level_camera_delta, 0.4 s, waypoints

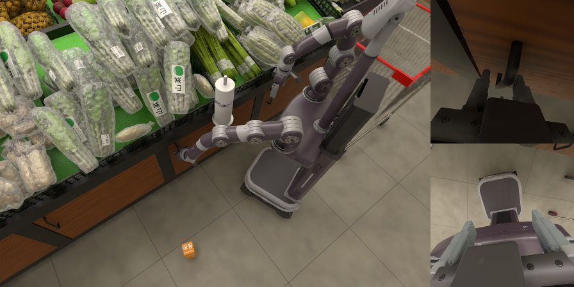R 346 998 937, 0 100 0, 56 0 83, 94. L -209 1408 782, -41 74 53, 78 -2 63, 40. Camera 1980, 1 86 51, 100 -2 0

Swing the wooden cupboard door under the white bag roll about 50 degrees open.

R500500500 L498502502500500500500
